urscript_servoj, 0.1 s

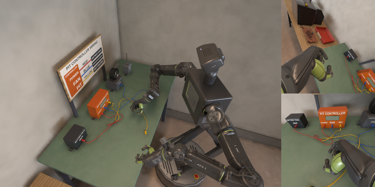R joints 49 47 -73 130 18 -84 134, 447 -113 910, 31 54 -79, 74 -65 -15, 12, tips 17 27 107, 17 66 108, 6 43 74, -10 40 66, -21 39 60. L joints 45 89 -46 129 57 -40 124, 476 281 1080, 46 -75 -48, -74 -62 26, 12, tips 17 -28 106, 17 -66 108, 6 -44 74, -10 -40 66, -22 -39 59. Torso joints 434. Base. Camera 550 729 1963, -12 -70 -70, -99 16 1
servoj([0.8617, 0.8243, -1.2679, 2.2764, 0.3211, -1.4663, 2.3400]) # right
rq_move(222) # right
set_thumb([0.017, 0.027, 0.107]) # right
set_index([0.017, 0.066, 0.108]) # right
set_middle([0.006, 0.043, 0.074]) # right
set_ring([-0.010, 0.040, 0.066]) # right
set_little([-0.021, 0.039, 0.060]) # right
servoj([0.7893, 1.5579, -0.7950, 2.2523, 0.9934, -0.6928, 2.1578]) # left
rq_move(222) # left
set_thumb([0.017, -0.028, 0.106]) # left
set_index([0.017, -0.066, 0.108]) # left
set_middle([0.006, -0.044, 0.074]) # left
set_ring([-0.010, -0.040, 0.066]) # left
set_little([-0.022, -0.039, 0.059]) # left
set_torso([0.434])
set_base([0.000, 0.000, 0.0000])

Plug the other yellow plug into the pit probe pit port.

servoj([0.8893, 0.8269, -1.3332, 2.3134, 0.2982, -1.4141, 2.2487]) # right
rq_move(223) # right
set_little([-0.021, 0.039, 0.059]) # right
servoj([0.7875, 1.5570, -0.7968, 2.2516, 0.9891, -0.6910, 2.1599]) # left
set_thumb([0.017, -0.027, 0.107]) # left
set_middle([0.006, -0.043, 0.074]) # left
set_little([-0.021, -0.039, 0.059]) # left
set_torso([0.435])
set_base([0.000, 0.000, 0.0001])
